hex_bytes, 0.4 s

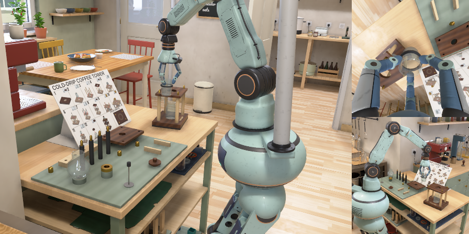R -24 394 1625, 0 100 -1, -99 0 -11, 41, tips 0 -28 146, 25 15 146, -25 15 146. Base. Camera 657, 1 33 94, 100 -4 0

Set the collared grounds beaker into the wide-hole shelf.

38D6C4792819809A5ECFF800800800800800800800800800800800800
